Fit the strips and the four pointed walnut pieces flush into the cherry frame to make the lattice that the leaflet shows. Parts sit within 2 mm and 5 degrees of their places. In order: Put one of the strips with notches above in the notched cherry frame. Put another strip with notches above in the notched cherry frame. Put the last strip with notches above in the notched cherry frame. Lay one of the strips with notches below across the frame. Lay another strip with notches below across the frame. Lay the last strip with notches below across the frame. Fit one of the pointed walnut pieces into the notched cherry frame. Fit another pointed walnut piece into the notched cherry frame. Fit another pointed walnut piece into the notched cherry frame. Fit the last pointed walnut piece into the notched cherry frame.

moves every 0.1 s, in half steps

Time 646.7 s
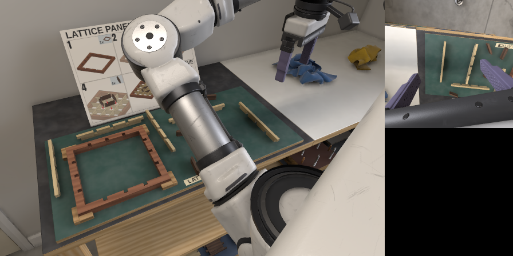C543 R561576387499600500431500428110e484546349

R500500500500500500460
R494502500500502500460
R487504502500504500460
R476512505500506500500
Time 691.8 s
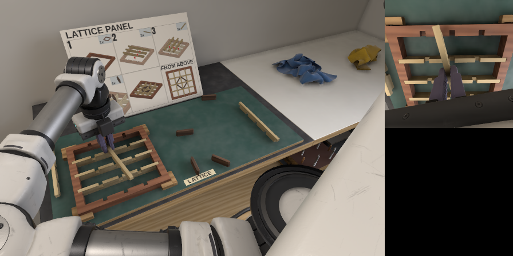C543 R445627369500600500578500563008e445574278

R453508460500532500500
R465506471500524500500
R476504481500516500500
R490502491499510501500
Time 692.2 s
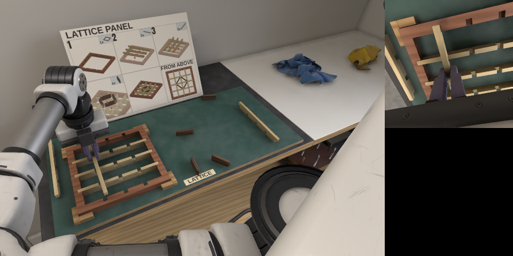C543 R436628362500600500588500547008e445577272

hold
R500500500500500500500
hold
hold
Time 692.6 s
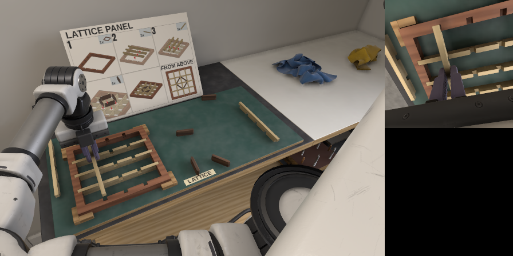C543 R436629362500600500589500546008e445577272

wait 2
R500502500
R499506499500502500500
R499508499
R500506500
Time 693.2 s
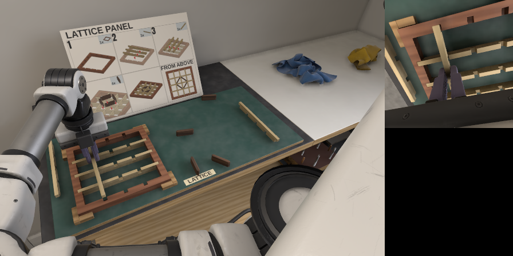C543 R436630362500600500589500545008e445577272

R500506500
R500508500
R500510500
R501510501
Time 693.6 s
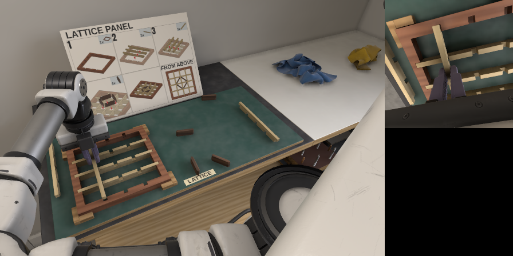C543 R436631362500600500589500545008e445578272

R501506501
hold
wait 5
R500504500
R500506500
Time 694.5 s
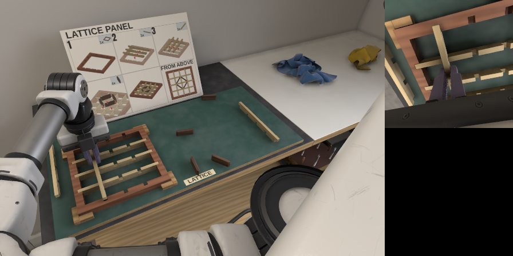C543 R436632362500600500589500545008e445578272

R500508500
R500510500
R500512500
R500514500
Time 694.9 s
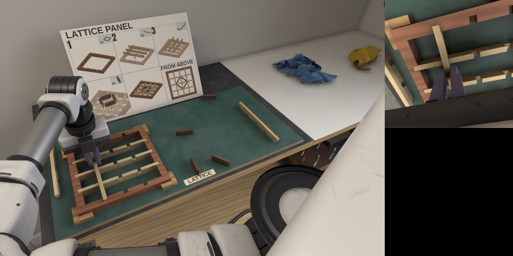C543 R436634362500600500589500545008e445579272

hold
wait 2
R500502500500500500510
R500502500500500500508
hold
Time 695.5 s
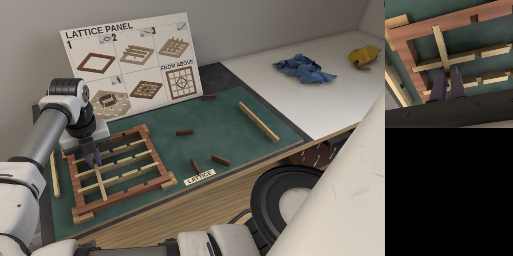C543 R436635362500600500589500545014e445580272

hold
R500488500
R500468500
R489458503
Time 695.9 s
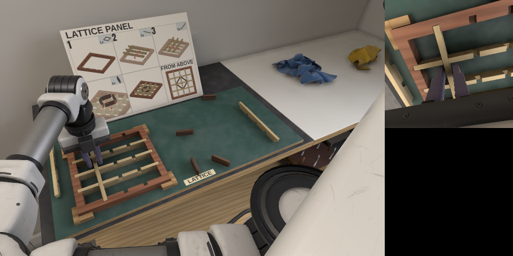C543 R436632362500600500589500545016e445578272

R471464506
R445474513
R417484520500500500503
R399494525
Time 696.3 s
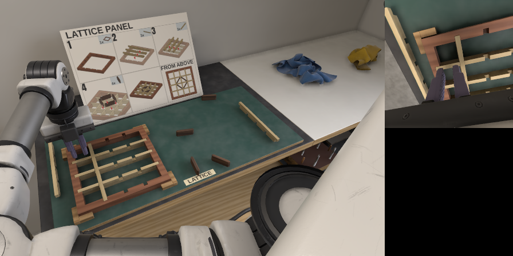C543 R425626364500600500589500545016e445576276

R395504523
R410508521
R436508514
R462506509
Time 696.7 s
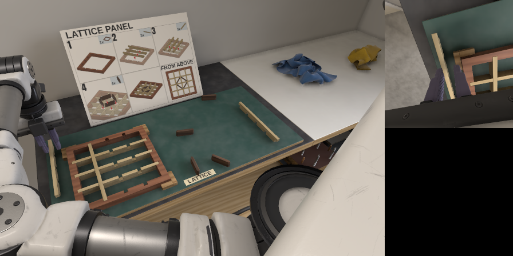C543 R407627369500600500589499545019e444577287

R483502504
hold
hold
hold
hold
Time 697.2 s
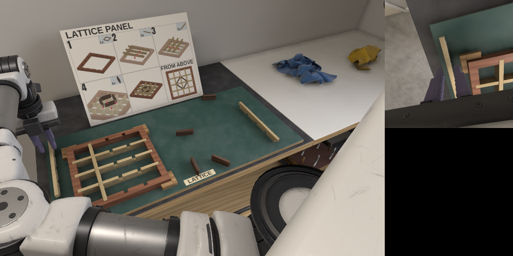C543 R404627369500600500589500545019e444577289

R507508490
R512516478
R510520480
R508522488
